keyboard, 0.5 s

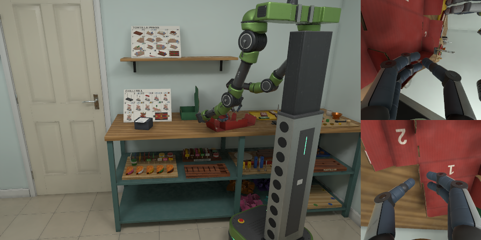R 478 564 2084, -7 99 -10, -90 -11 -43, 24, tips 0 -21 145, 12 20 147, -12 20 146. L 362 573 1891, 79 45 41, 43 -89 16, 0, tips 0 11 146, 12 -10 146, -12 -3 145. Base. Camera 1542, 0 30 95, 100 1 0

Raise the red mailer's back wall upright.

R> w1 L> z13 middle 0 -6 0
